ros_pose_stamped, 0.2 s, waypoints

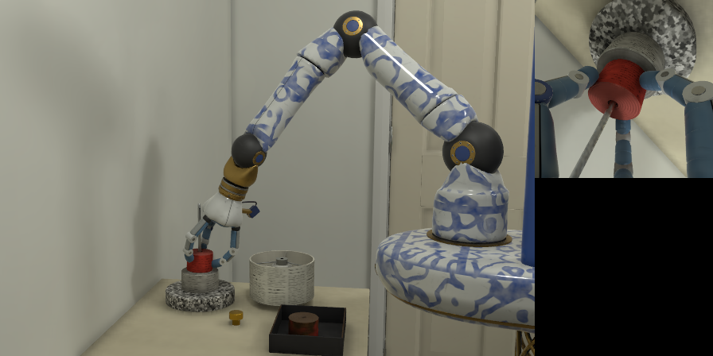R 601 53 102, 40 4 -92, -53 82 -20, 52, tips 0 -37 147, 23 13 146, -34 19 146. Base. Camera -10 1356 489, 33 -93 -15, -94 -34 0
pose: {position: {x: 0.6010, y: 0.0533, z: 0.1016}, orientation: {x: -0.295, y: 0.934, z: -0.042, w: 0.199}}
gripper: {position: 0.0521}
thumb: {thumb_x: 0.0000, thumb_y: -0.0366, thumb_z: 0.1467}
index: {index_x: 0.0230, index_y: 0.0130, index_z: 0.1456}
middle: {middle_x: -0.0344, middle_y: 0.0187, middle_z: 0.1463}
base: {forward: 0.0000, left: 0.0000, turn_left: 0.000}

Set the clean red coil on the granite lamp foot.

pose: {position: {x: 0.6024, y: 0.0527, z: 0.1004}, orientation: {x: -0.295, y: 0.933, z: -0.043, w: 0.200}}
gripper: {position: 0.0523}
thumb: {thumb_x: 0.0000, thumb_y: -0.0376, thumb_z: 0.1467}
index: {index_x: 0.0240, index_y: 0.0130, index_z: 0.1455}
middle: {middle_x: -0.0354, middle_y: 0.0187, middle_z: 0.1463}
